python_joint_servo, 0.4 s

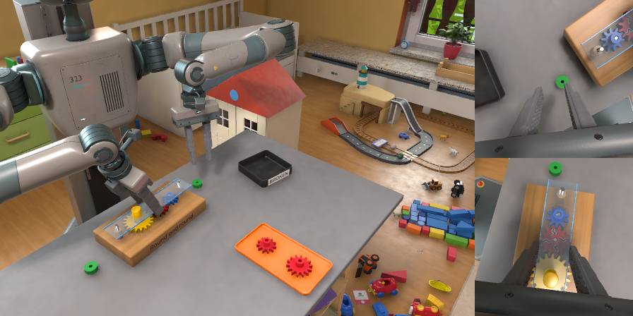R joints 82 38 -78 116 -83 79 -26, 513 -62 72, -9 38 -92, 98 22 0, 54. L joints 104 41 -96 137 91 -83 -98, 448 152 97, 14 -3 -99, -23 -97 0, 39. Torso joints 526. Base. Camera 1262 -381 738, -64 53 -55, 64 77 -1
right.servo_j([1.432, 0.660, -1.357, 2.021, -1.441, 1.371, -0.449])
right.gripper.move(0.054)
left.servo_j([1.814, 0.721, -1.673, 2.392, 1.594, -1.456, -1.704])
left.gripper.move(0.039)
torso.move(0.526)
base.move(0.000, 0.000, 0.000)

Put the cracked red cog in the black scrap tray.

right.servo_j([1.489, 0.664, -1.318, 1.985, -1.366, 1.423, -0.470])
right.gripper.move(0.049)
